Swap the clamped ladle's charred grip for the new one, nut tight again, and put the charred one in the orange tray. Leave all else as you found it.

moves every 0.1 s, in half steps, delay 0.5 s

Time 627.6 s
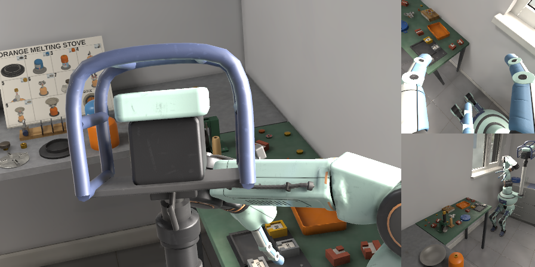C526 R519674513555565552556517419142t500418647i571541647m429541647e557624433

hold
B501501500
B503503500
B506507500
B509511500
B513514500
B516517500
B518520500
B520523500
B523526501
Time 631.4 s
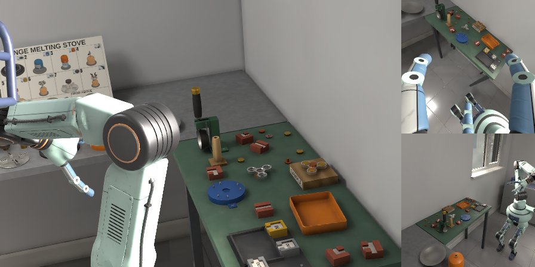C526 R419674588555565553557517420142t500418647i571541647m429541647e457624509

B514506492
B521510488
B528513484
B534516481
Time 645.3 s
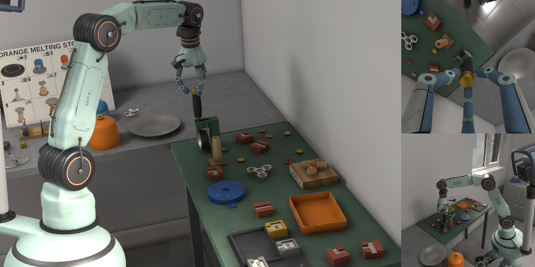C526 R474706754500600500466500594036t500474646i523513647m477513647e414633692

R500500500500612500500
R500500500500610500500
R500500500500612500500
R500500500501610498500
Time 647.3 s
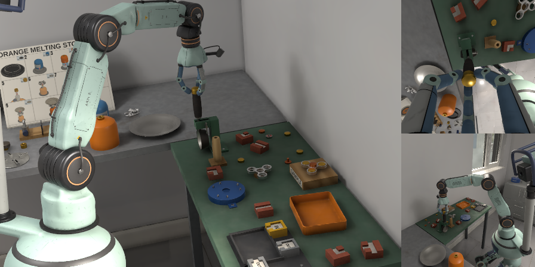C526 R474706754500600500452500413024t500481647i519510648m483510647e414633692

R497490501501436498500i482490490
R497492501501406498500t500513493i480489487m517491490
R499492502500394500500t500515492i477487485m520490488
R499492502500392500500t500516491i476486484m521489487
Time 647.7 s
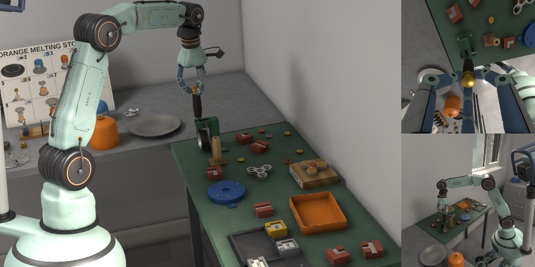C526 R474706754499600500448500415021t500481645i517509646m484509645e414633692

R499492502500392500500t500516492
R499492502500392500500
R499492502502392501500t500515492
R499492502502392501500
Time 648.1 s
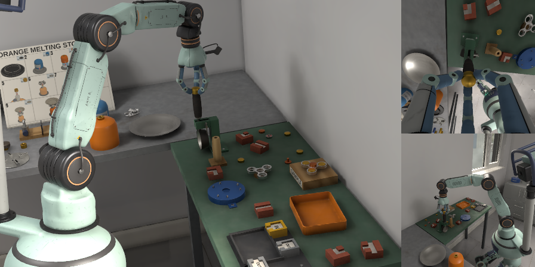C526 R474706754500600500492500400022t500481645i517510646m484509645e414633692

R499492502500392500500
R499492502500390500500
R499492502502392501500i478485485m522490487
R499492502502392501500
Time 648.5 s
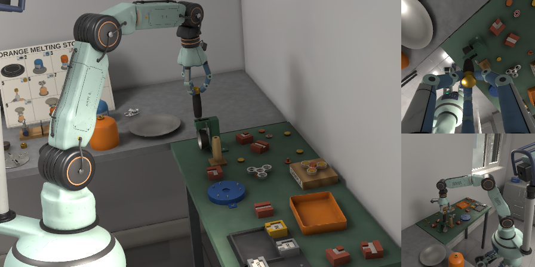C526 R474706754500600499566500425021t500482644i517510646m484509645e414633693

R499492504500392500500
R497492503500390500500
R497492503500390500500
R497492501502392501500
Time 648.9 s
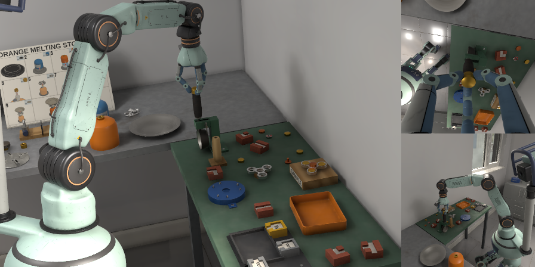C526 R474706754500600499600500497021t500482645i516510646m483508645e414633692

R497492503502390501500t500516492m523491487
R497492503500390500500
R497492501500390500500
R497492501500392500500
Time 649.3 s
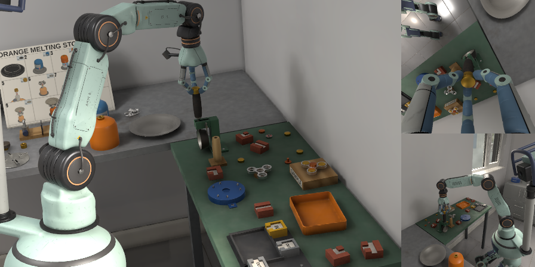C526 R475706754500600500564500577021t500482645i516509646m483508645e414633692

R497492501500392500500
R497494501500390500500
R497494501500390500500
R497492501500392500500
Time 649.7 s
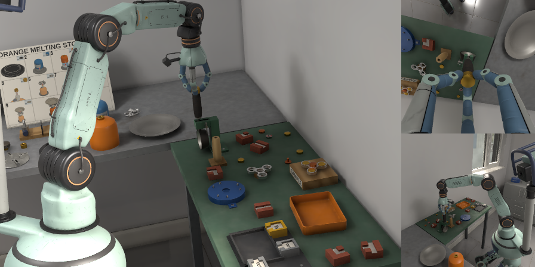C526 R475706754500600500498500600021t500481645i516509645m484508645e414633692

R497494501500392500500
R497494501500392500500t500517491m521492488
R498494499500392500500
R498494499500398500500
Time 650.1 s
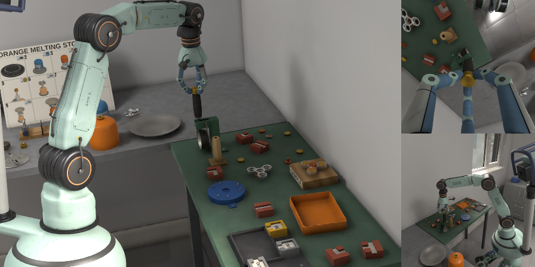C526 R475706754500600500426500567021t500481645i517508646m484508645e414633692

R498494499500436500500
R498494499500478500500
hold
hold
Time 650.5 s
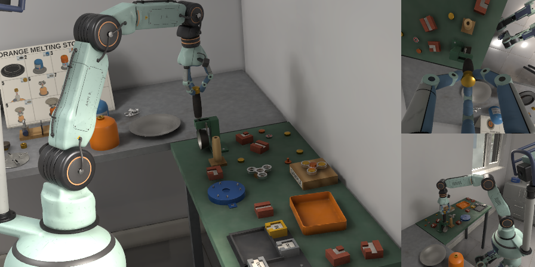C526 R475706754500600500400500492021t500481645i518508646m485509645e414633692

R498496499t500513494i481490489m515493492
R498498499500504500500t500504498i493496497m505497498
R500498500500522500500t500499500i501501500m499501500
R500498500500544500500t500497500i502502500m497502500
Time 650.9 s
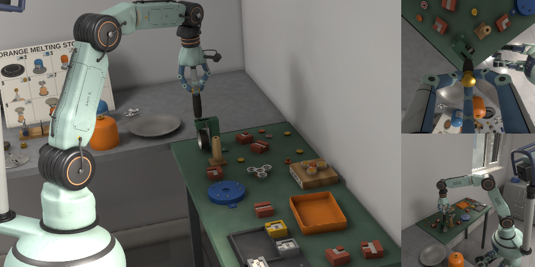C526 R474705754500600500416500446021t500481645i518508646m485509645e414633692

R500500500500574500500t500496500i503502500m496502500
R498500499500598500500m497501500
R500500500500608500500
R500500500500612500500i502502500m497501501
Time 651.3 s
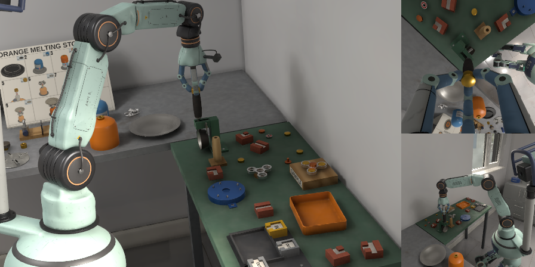C526 R474705754500600500414500449023t500480645i519508646m485509645e414633692

R500502500500612500500t500498501i501503500m497502501
R500500500500612500500m497502501
R500500500500610500500t500498501
R500500500500610500500m498501500
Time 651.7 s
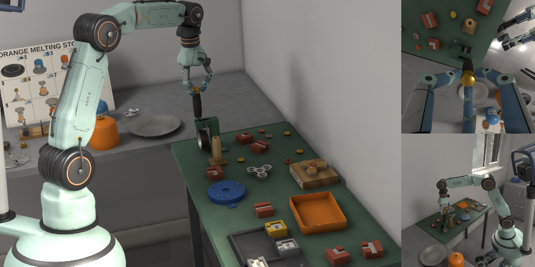C526 R474705754500600500400500507030t500476645i522510646m481511645e414633692

R500500500500610500500t500499500
R500500500500610500500m499500500
R500500500500612500500
R500500500500612500500
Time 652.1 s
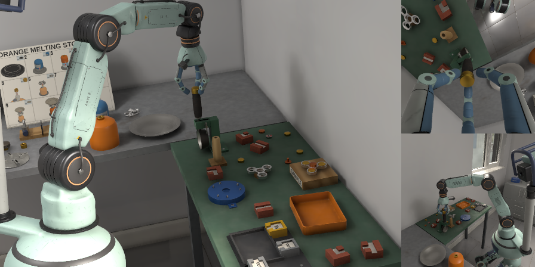C526 R474705754500600500447500585035t500474646i523513646m478513646e414633692

R500500500500612500500
R500500500500610500500
R500500500500608500500
R500500500500610500500
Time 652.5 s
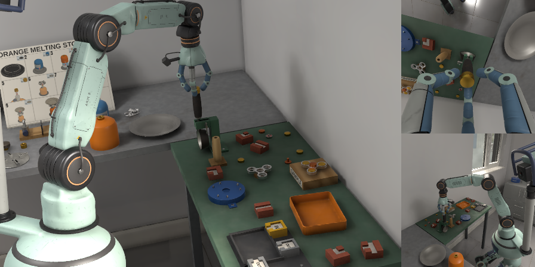C526 R474705754500600500528500596037t500473646i523513646m477513646e414633692

R500500500501610498500
R500500500501610498500
R500500500502610501500
R500500500502612501500
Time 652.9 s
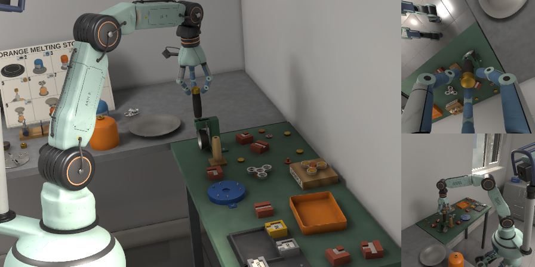C526 R474705754500600500585500553037t500473646i523513646m477513646e414633692

R500500500500612500500
R500500500500610500500
R500500500500610500500
R500500500500610500500
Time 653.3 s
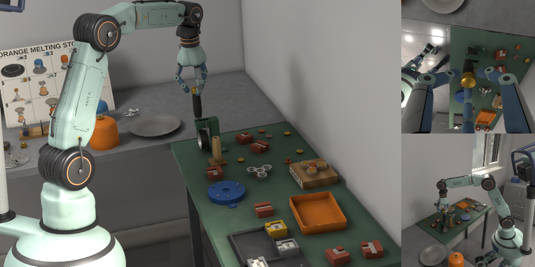C526 R474705754500600500596500473037t500473646i523513646m477513646e414633692

R500500500500610500500
R500500500500608500500t500505500i495498500m504498500
R500500500500586500500t500511500i490494500m509495500
R500500500500558500500t500511500i490494500m509495500
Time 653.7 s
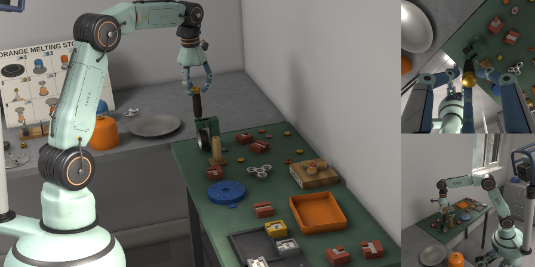C526 R474705754500600500543500410037t500473646i523513646m477513646e414633692

R500500500500530500500t500501500i498499499m501499500
R498500499500510500500t500506496i488494493m508495495
Rt500514491i479489486m517490488
R500500500500498500500t500515491i478489486m518490488
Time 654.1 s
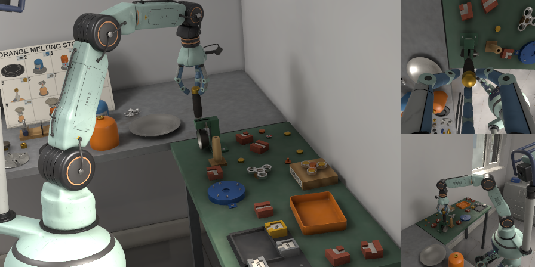C526 R474705754500600500465500406033t500476646i521512646m478512646e414633692

R499494502500484500500t500516491i476488485m519489488
R497490501500464500500t500511495i483492491m512493493
R497490501500434500500i482490490m514493493
R497492501500406500500t500514493i480489488m517491490
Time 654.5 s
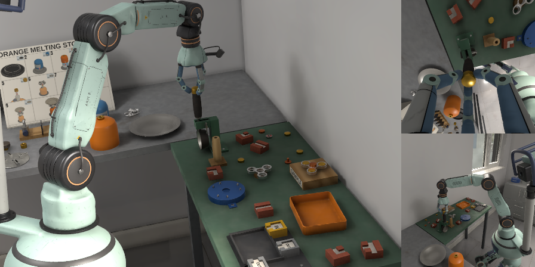C526 R474705754500600500447500415023t500481646i518509646m484509645e414633692

R499492502500396500500t500516491i477487485m519490488
R499492502500392500500t500517491i476486484m521489487
R497492501502392501500t500516491
R498492499502392501500
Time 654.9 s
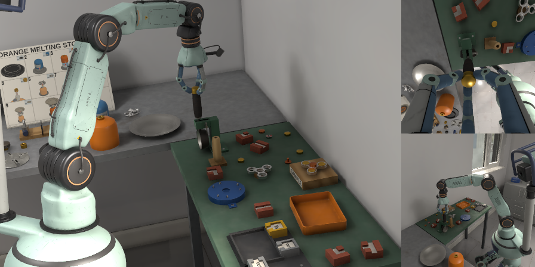C526 R474705754500600500465500406022t500481645i517510646m484508645e414633692

R499492502501392498500
R499492502501392498500
R499492502502392501500
R499492502499392502500i478485485
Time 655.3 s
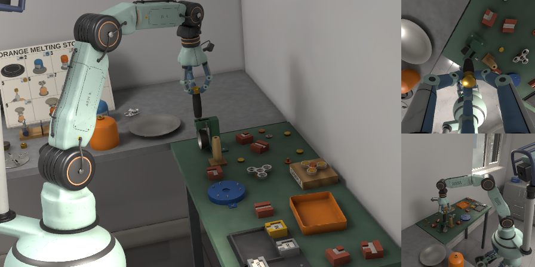C526 R474705754500600499541500409021t500482645i517510646m484509645e414633693

R499492502500394500500
R499492502500392500500m523490486
R497492501500390500500
R497492501500392500500
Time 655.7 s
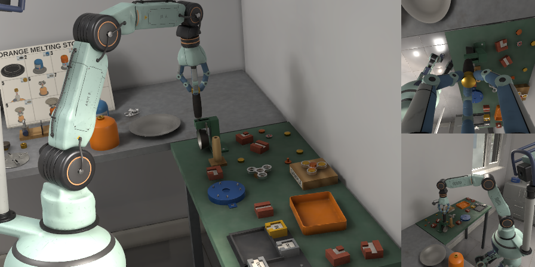C526 R474705754500600500595500468021t500482645i516510646m483509645e414633692

R497492501502392501500
R497492501502392501500i479485485m523491486
R497492503500392500500
R497492503500392500500
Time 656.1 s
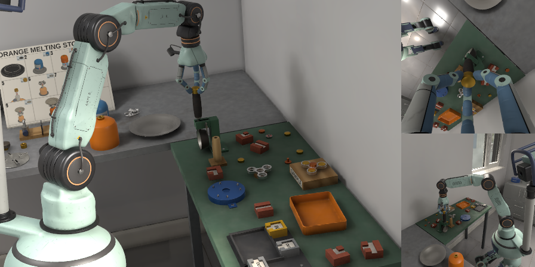C526 R475705754500600499589500546021t500482645i516510646m483508645e414633692

R497492501500392500500
R497492501500392500500
R497492501500394500500
R497494501500392500500
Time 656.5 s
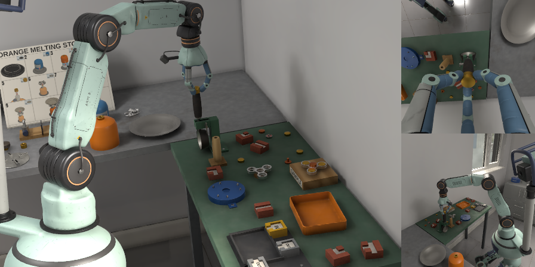C526 R475705754500600500527500596021t500482645i516509646m483508645e414632692

R497494501500392500500
R497492501500392500500
R497492501500392500500m521492487
R497494501500392500500
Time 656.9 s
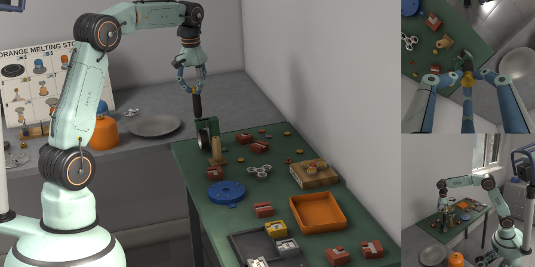C526 R475705754500600500449500586021t500481645i516508645m484508645e414633692

R497494501500392500500
R498494499500400500500
R498494499501438498500m520491488
R498494499501476498500
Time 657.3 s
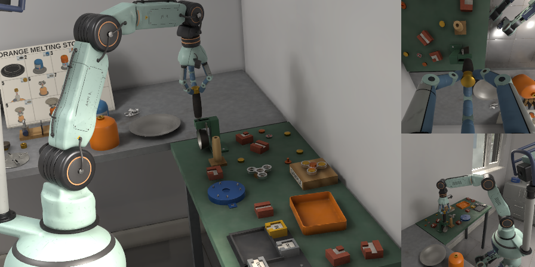C526 R475705754499600500403500522021t500481645i517508646m484508644e414633692

hold
hold
R500496500t500513494i482490489m515492492
R500498500500504500500t500504498i493496497m505497498
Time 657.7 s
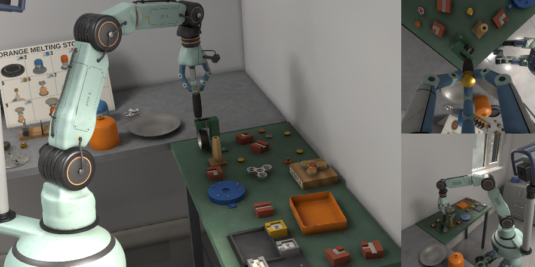C526 R474705754500600500413499450021t500481645i518508646m485509644e414633693

R498498499500522500500t500499500i501500500m499500500
R498498499500544500500t500497500i502501500m497501500
R500498500500574500500t500497500i503502500m497502500
R500500500502598501500
R500502500502610501500t500499500
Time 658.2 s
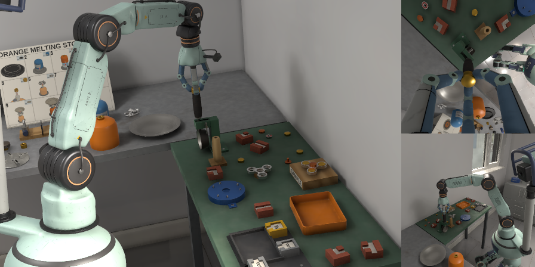C526 R474705754500600500416500446021t500481645i518508646m485509644e414633692

R500500500500610500500t500499500i501502500m498501500
R500500500500610500500t500498501i501503500m497501501
R500500500500610500500m497501501
R500500500500610500500t500498501m497501501
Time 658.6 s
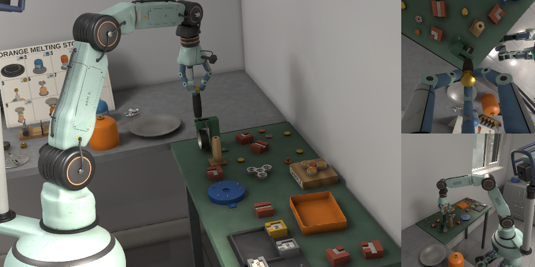C526 R474705754500600500403500477027t500478645i521509646m482510645e414633692

R500500500500612500500m498501501
R500500500500610500500t500498500i501501500
R500500500500610500500
R500500500502612501500t500499500m499501500
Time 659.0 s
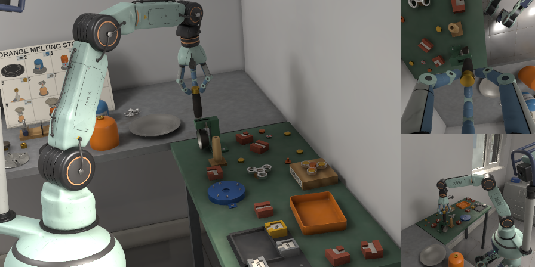C526 R474705754500600500417500556031t500476645i522511646m480512645e414632692

R500500500502610501500
R500500500500612500500
R500500500500610500500
R500500500500610500500
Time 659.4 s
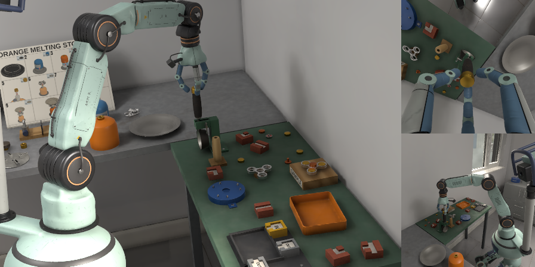C526 R474705754500600500497500600036t500474646i523513646m478513646e414633692

R500500500500612500500
R500500500500610500500
R500500500500610500500
R500500500500610500500
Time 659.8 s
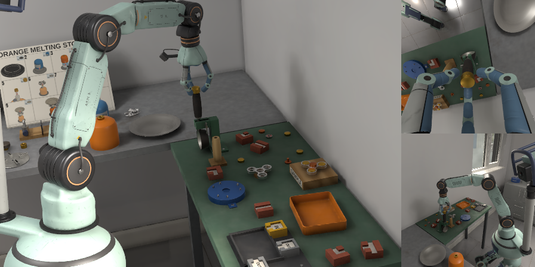C526 R474705754500600500564500576038t500473646i524513646m477513646e414633692

R500500500501610498500
R500500500501610498500
R500500500502610501500
R500500500502612501500
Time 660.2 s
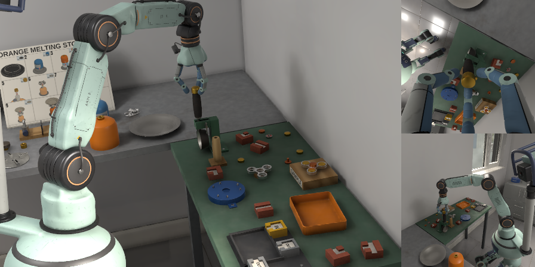C526 R474705754500600500600500503038t500473646i524513646m477514646e414633692

R500500500500612500500
R500500500500610500500
R500500500500604500500t500505500i496498500m505497500
R500500500500584500500t500511500i490495500m510494500
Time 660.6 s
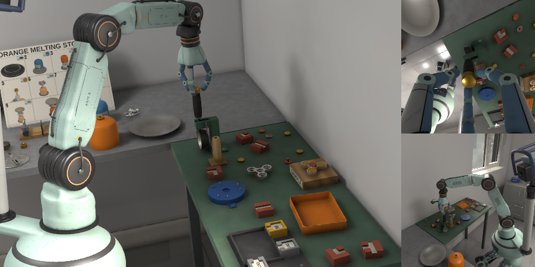C526 R474705754500600500570500428038t500473646i524513646m477514646e414633692

R500500500500558500500t500511500m510494500
R500500500500532500500t500502499i498499499m502499499
Rt500506496i490495494m508495495
Rt500513492i482490489m516491489
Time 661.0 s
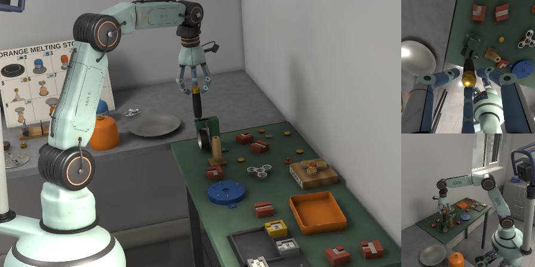C526 R474705754500600500493500400038t500473646i524513646m477514646e414633692

R500498500500498500500m516490490
R498494499500484500500t500512494m515491491
R498492499500466500500
R500492500500434500500t500514493i481489489m517490490
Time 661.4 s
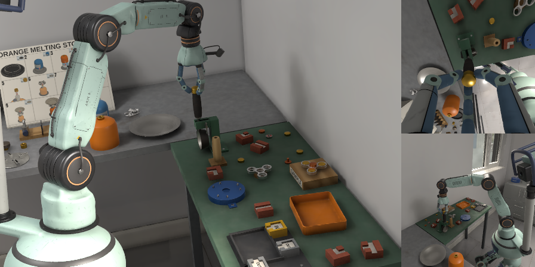C526 R474705754500600500448500415024t500481647i519510647m484510647e414633692

R500492500500406500500t500516492i478488487m520489488
R500492500500396500500t500518491i476486485m523488486
R499492502500392500500m523488485
R497492501501392498500
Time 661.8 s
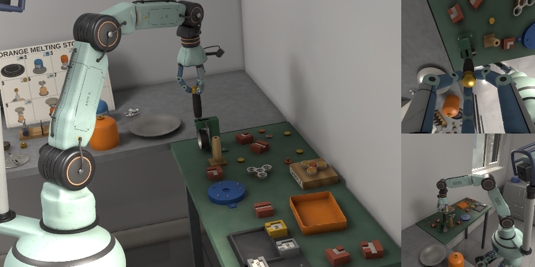C526 R474705754500600500452500412022t500482645i518510646m484509645e414633692

R498492499500392500500
R500492500500392500500
R499494502502392501500
R499492502502394501500
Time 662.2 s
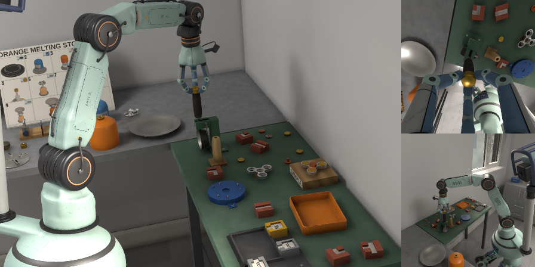C526 R474705754499600500522500402021t500482645i517511645m484509645e414633693

R499492502500392500500i478484485m524488485
R499494502500392500500
R499494502500392500500
R499494502500392500500
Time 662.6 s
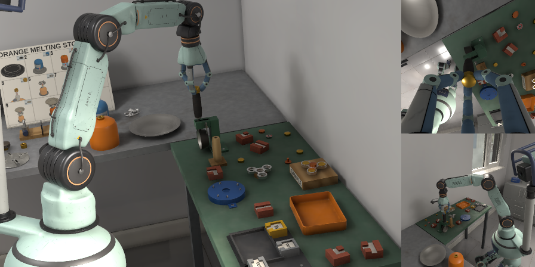C526 R474705754500600499581500441021t500482645i516511645m484509646e414633692

R499494504500392500500i479485485m525489484
R497494503500394500500
R497494503500392500500
R497494503500392500500
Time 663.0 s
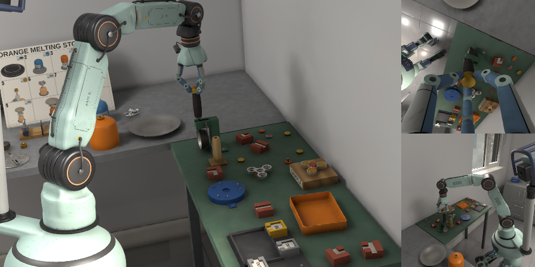C526 R474705754500600500598500518021t500482645i516510645m483508646e414633692

R497494503500392500500
R497494503500394500500
R497494501499392502500t500518490m525490485
R497494501499392502500
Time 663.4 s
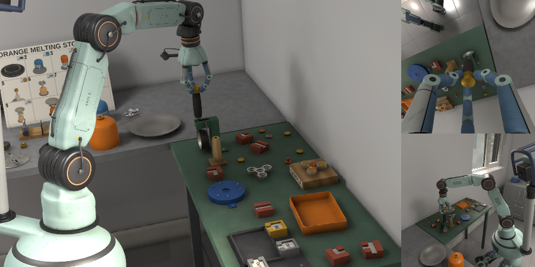C526 R475705754500600500546500589021t500482646i516510645m483508646e414633692

R497494501500392500500
R496494501502392501500
R496494501500392500500
R497494501500394500500
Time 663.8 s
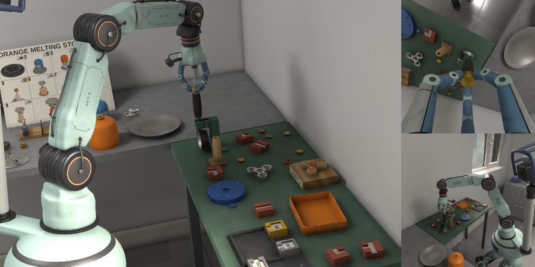C526 R475705754500600500467500595021t500481646i516509645m484508645e414633692

R497494501500392500500
R498494499500392500500t500519490m522489486
R498494499500400500500
R498494499500438500500
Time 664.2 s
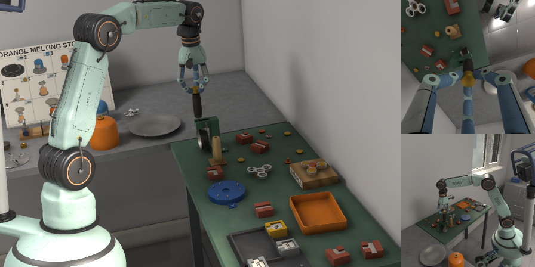C526 R475705754500600500413500550021t500481646i517509645m485508645e414633692

hold
R498494499500496500500
hold
hold
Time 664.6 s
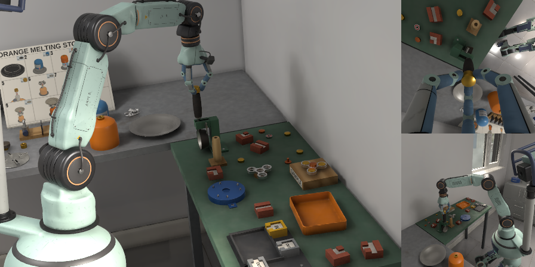C526 R475705754500600500404500471021t500482645i518509646m486509645e414633692

R498498499t500514493i481490489m516491490
R498500499500504500500t500505498i493496497m506497497
R498498499500522500500t500499500i501500500m499501500
R500498500500544500500t500497500i503502500m497502500
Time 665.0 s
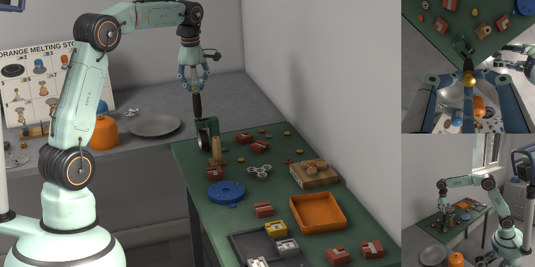C526 R474705754500600500416500446021t500482645i518509646m485509645e414633692

R500500500500574500500t500496500i504503500m496502500
R500500500500598500500
R498502499500610500500t500498500i501501500
R500502500500610500500t500498500i500501500m497501500
R500500500500612500500t500498500i500502500m496502500
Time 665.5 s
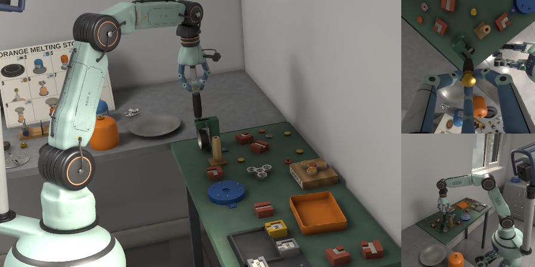C526 R474705754500600500412500452023t500480646i519508646m485510645e414632692

R500500500500612500500m497501501
R500500500500612500500t500498500m498501501
R500500500502610501500
R500500500502612501500t500499501i501501501m499500501
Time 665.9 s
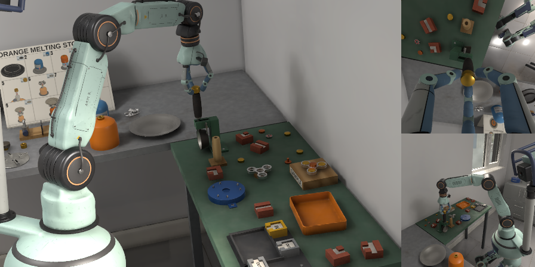C526 R474705754500600500401500517031t500476646i523511646m481512645e414632692

R500500500500612500500m499500500
R500500500500610500500
R500500500500610500500
R501500498500610500500
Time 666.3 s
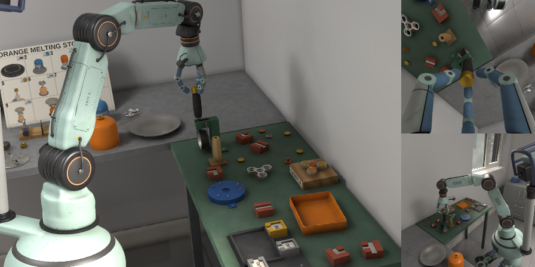C526 R474705754500600500447500585036t500474646i523513646m478513646e414633692

R500500500500610500500
R500500500500612500500
R500500500500612500500
R500500500500612500500
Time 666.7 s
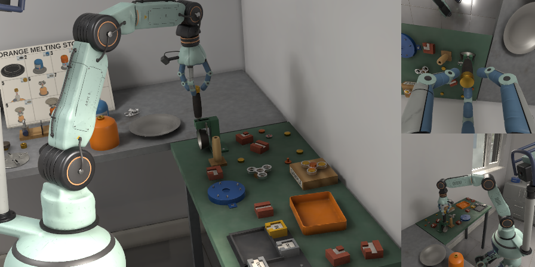C526 R474705755500600500528500596038t500473647i524514647m477513646e414633692

R500500500502610501500
R500500500501612498500
R500500500500612500500
R500500500500610500500
